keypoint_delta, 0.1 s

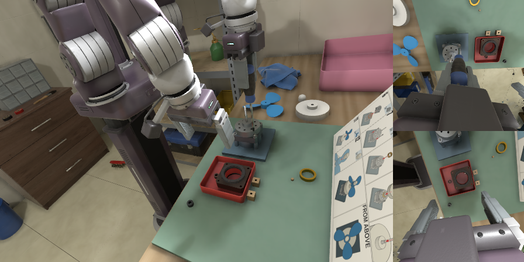R -43 283 371, 14 97 22, 84 -1 -54, 94. L 75 238 514, -1 100 1, -66 0 -75, 29. Base. Camera 497, -14 57 81, 97 24 0

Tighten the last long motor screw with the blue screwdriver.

R500500500 L499499498528500515471500482 B500500500
